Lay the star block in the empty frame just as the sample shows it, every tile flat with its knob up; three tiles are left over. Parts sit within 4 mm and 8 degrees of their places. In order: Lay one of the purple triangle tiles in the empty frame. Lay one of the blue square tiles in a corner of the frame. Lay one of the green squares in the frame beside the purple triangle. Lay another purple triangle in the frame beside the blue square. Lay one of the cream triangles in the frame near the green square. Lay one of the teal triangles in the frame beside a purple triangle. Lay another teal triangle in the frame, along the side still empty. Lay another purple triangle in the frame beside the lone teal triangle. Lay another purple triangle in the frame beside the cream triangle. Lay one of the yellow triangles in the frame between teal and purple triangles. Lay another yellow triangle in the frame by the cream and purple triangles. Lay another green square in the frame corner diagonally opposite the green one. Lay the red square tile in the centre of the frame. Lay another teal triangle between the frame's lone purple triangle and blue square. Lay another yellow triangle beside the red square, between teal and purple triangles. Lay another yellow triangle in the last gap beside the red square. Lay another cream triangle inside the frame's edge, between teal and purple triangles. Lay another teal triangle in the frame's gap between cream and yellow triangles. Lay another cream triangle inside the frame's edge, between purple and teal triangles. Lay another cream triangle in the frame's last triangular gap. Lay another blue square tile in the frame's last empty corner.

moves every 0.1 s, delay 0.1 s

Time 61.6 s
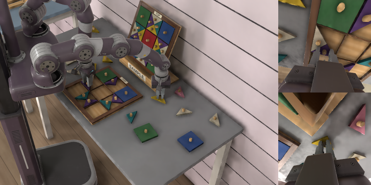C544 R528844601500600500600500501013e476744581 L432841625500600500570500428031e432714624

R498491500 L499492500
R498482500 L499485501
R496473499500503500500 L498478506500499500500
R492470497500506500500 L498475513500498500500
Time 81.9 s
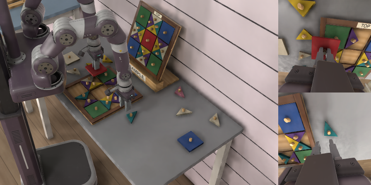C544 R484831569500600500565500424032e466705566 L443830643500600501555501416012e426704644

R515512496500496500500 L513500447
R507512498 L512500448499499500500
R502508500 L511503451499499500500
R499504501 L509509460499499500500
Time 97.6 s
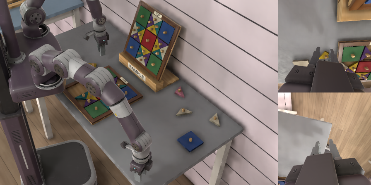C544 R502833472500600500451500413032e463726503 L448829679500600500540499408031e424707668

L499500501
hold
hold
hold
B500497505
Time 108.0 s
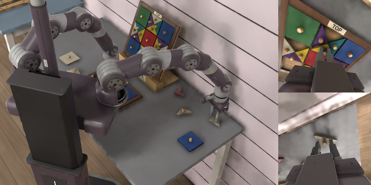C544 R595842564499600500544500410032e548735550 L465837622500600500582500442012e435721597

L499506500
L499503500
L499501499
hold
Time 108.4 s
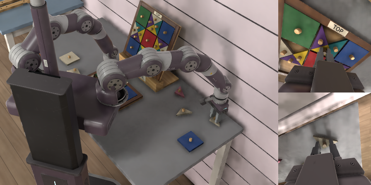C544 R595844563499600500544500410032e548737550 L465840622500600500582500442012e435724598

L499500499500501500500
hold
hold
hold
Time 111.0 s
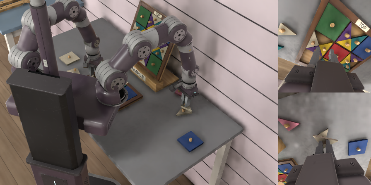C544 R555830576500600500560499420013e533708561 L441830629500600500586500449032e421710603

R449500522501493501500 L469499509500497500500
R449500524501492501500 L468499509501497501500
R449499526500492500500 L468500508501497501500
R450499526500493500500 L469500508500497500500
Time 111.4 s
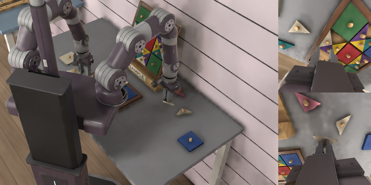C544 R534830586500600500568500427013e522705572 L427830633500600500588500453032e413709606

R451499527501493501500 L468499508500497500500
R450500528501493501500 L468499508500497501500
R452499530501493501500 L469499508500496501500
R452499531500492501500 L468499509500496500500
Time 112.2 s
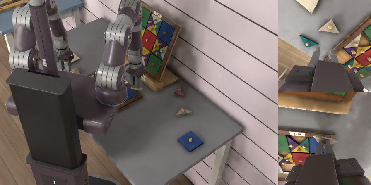C544 R494830611500600499582499443013e490705591 L399830640501600500592499462032e395708613

R457500534501493501500 L470499508500497501500
R463503532501494500500 L473503508500497500500
R471508525500495500500 L478510506
R481510517500496501500 L486512503500499501500
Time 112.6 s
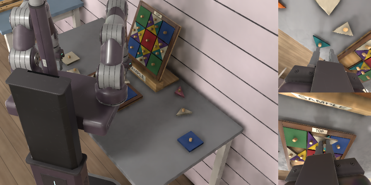C544 R477831625501600500587499451013e476709596 L387831644501600500594499465032e386709615

R491510508 L494511501
R497507502 L499507500
L501503498
R500500499 L501500498
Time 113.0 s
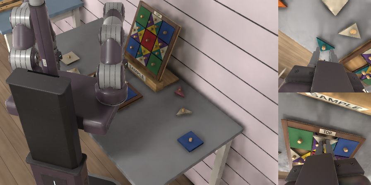C544 R473835628500600500588500453013e473714599 L384836645500600500594500466032e383714617

hold
hold
hold
R501499499
R502499499 L501499499
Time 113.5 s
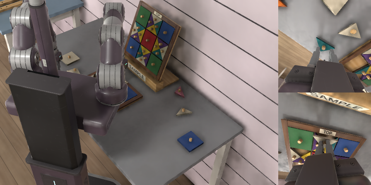C544 R473835628500600500588500453013e473714599 L384836645500600500594500466032e383714617

hold
L501499499
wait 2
R502501498 L499502499
R503502497 L498506500
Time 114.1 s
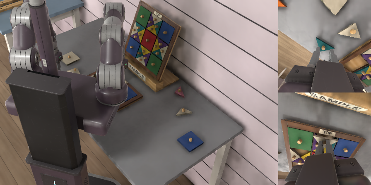C544 R474835628500600500588500453013e473714599 L385836645500600500594500466032e384714617

R502503498 L498509500
R502503498 L498509500
R501505499 L499509499
R500507499 L500508499
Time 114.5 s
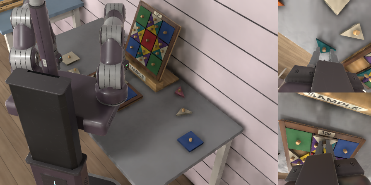C544 R475837628500600500588500453013e474715599 L384840645500600500594500466032e383717619

R500508499 L501506499
R501508499501500500500 L501503499
R501506499
R501504499
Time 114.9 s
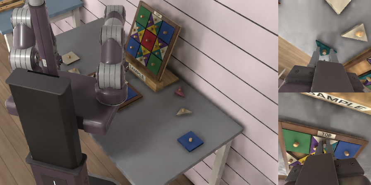C544 R474840628500600500588500453013e474718600 L384843645500600500594500466032e383720620

hold
hold
R501501499500500500519 L500499499501500500468
hold
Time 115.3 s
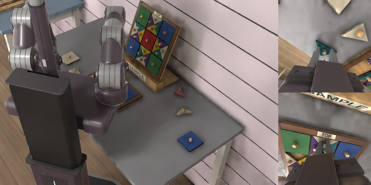C544 R474841628500600500588500453013e474719601 L384843645500600500594500466032e383720620

hold
hold
R500497499 L501498499
R500491499 L501491499
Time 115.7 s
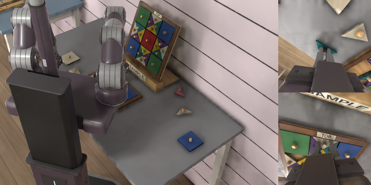C544 R475842628500600500588500453032e474720601 L383843645500600501594500466012e383720619

R501484498 L501482499
R505478494500501500500 L504474498
R512475489500502500500 L509471497
R523482481500503500500 L517478495499502500500
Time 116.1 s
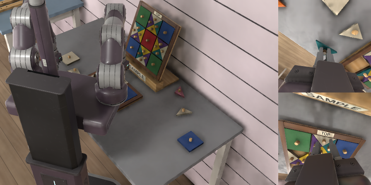C544 R475837628500600500588500453032e474714599 L384838645500600501594500466012e384714617

R533491475500505500500 L524487494499503500500
R539497471500507500500 L529494494499503500500
R542499469499507500500 L531497494500503500500
R542500469499507500500 L530499493500503499500
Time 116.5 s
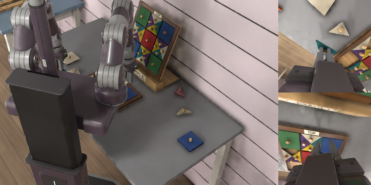C544 R488831618500600501584500446032e484707594 L394830643500600500593500463012e390709614

R543500469500507500500 L530500493500503499500
R543499470500507499500 L530500493500503499500
R543499470499507499500 L531499493500503500500
R544500471499507499500 L530499493500502500500
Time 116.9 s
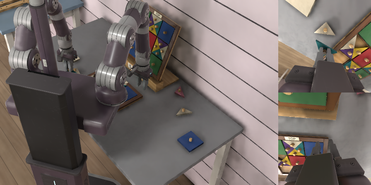C544 R507830605500600501578501438032e499705588 L407830641500600500591500459012e399709613

R545500471500507499500 L530499494500503499500
R545500472500507499500 L530499494500503499500
R545499473499507500500 L530499493500503499500
R545499474499507500500 L529500493500503499500
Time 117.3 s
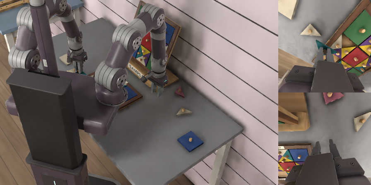C544 R523831595500600501572501431032e514705578 L419830639500600500590500455012e408709610

R545499475500507499500 L529500494500503499500
R545500476500507499500 L529500494500503500500
R544501477499507499500 L528501495500503500500
R537506481499506499500 L523506495500502499500
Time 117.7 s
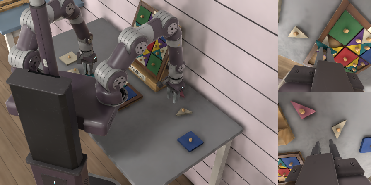C544 R543831584499600501565501424032e526707568 L433830636500600500588500452012e416711607

R528511486500504499500 L517511496
R514513492500502499500 L508513498500501499500
R505510497 L502511499
R501505499 L499505500
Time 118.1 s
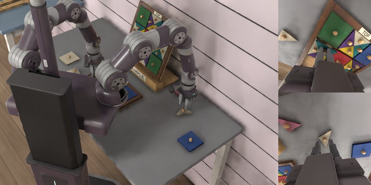C544 R557835577499600501559501419032e534713563 L443834634500600500586500449012e422716607

L498501499
L499499499
hold
hold
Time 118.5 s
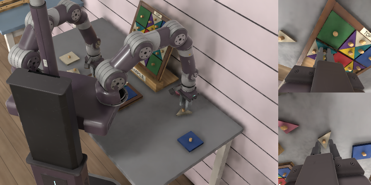C544 R558837577500600500559501419032e534715563 L443836634500600500586500449012e422717607

hold
R498499500 L498499500
R497499501 L497499500
hold
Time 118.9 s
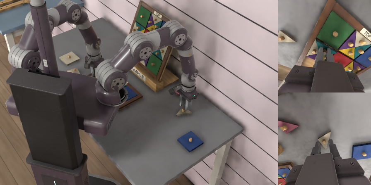C544 R558837577500600500559501419032e534715563 L443836635500600500586500449012e422717607

hold
hold
R498502499 L499501499
R497505499 L498504499
R497508499 L498505499
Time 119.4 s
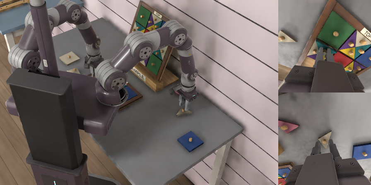C544 R557837577500600500559501419032e534715563 L442836635500600500586500449012e422717607

R497510500 L499506500
R498509500 L499507500
R499508499 L499507499
R499505499 L499505499
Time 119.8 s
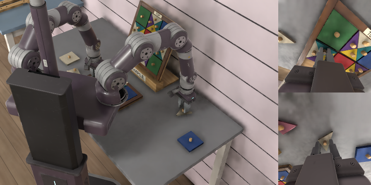C544 R557842577499600500559501419032e535719564 L442839635500600500586500449012e422720608

R499503499 L499503500
hold
R499499500
hold
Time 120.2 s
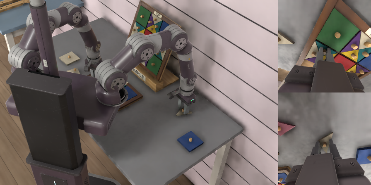C544 R557844577500600500559501419032e535721564 L442841634500600500586500449012e422721608

hold
L499499500
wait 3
R499499499500500499468 L499499499500500500519
hold
hold
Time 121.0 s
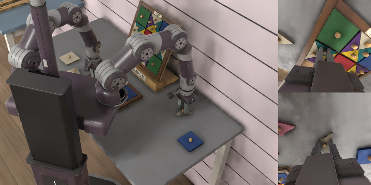C544 R557844577500600500559500419032e535720564 L442841635500600500586500449014e422721608

hold
hold
R499492500 L499494500
R498483500 L499487500
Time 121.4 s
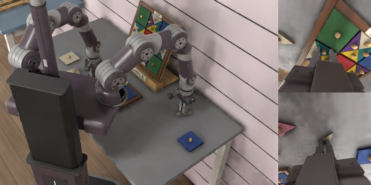C544 R557843577500600500559500419013e535720564 L442840634500600500586500449031e422721608

R493475500 L496480501501499500500
R486471501500498501500 L493475503501498500500
R473476502500496501500 L488480506500497500500
R460485503499495500500 L483489510499495500500
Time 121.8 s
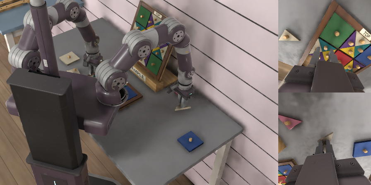C544 R553833578500600501560500420013e532711564 L440832636500600501587500451031e420714607

R451493505499493500500 L480495514499494500500
R448498506500492501500 L479498515500493500500
R447500506500493501500 L478500514500493500500
R447500505500493501500e477496522 L478499513500493500500e493502504
